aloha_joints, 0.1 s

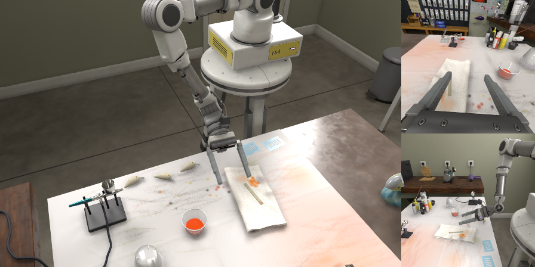R joints 75 81 15 123 129 66 -29, 391 -241 76, 91 -9 -40, -10 -99 -2, 80. Torso joints 396. Camera 967 -589 844, -69 29 -67, 39 92 0
[1.303, 1.406, 0.258, 2.154, 2.245, 1.157, -0.506, 1.00, 0.396]

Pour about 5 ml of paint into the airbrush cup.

[1.295, 1.364, 0.304, 2.166, 2.458, 1.132, -0.509, 1.00, 0.396]
